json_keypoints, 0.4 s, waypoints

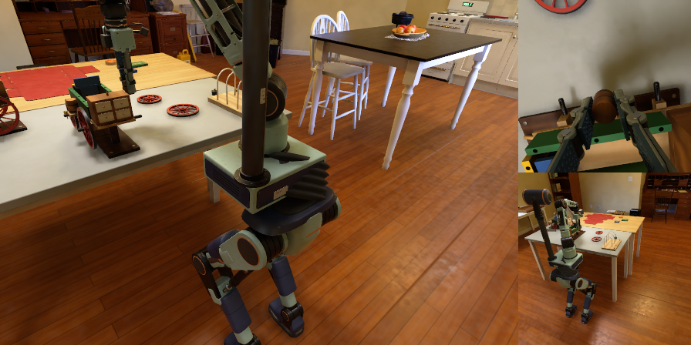R 525 188 982, 0 -1 -100, -100 -6 0, 29. Base. Camera -563 545 1320, 63 -56 -54, -65 -76 3
{"arm": {"points": [525.1, 188.7, 1101.7, 549.5, 189.4, 981.7, 500.9, 186.4, 981.7]}, "base": [0.0, 0.0, 0.000]}

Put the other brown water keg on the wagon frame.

{"arm": {"points": [531.2, 216.6, 1094.7, 550.6, 215.7, 974.7, 511.6, 215.8, 974.8]}}
